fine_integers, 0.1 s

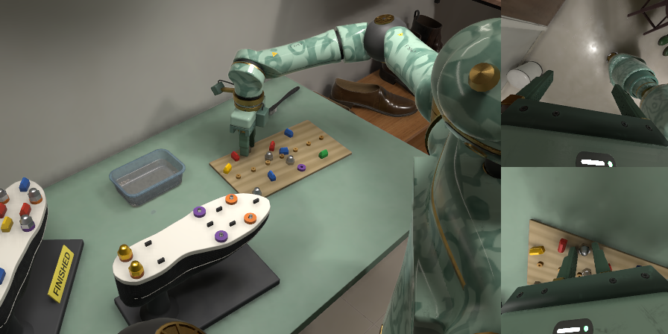R 489 -465 23, 0 1 -100, -11 -99 -1, 28. L 202 579 300, 0 0 -100, 0 -100 0, 110. Base. Camera 273 466 787, 16 -74 -66, -97 -23 2
48891,-46534,2261,-31255,1762,18,2822,20221,57948,30049,31413,1,-20,11000,0,0,0

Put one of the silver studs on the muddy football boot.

48927,-46569,2174,-31257,1758,-6,2822,20197,57959,30050,31414,2,-8,11000,-9,-10,-2
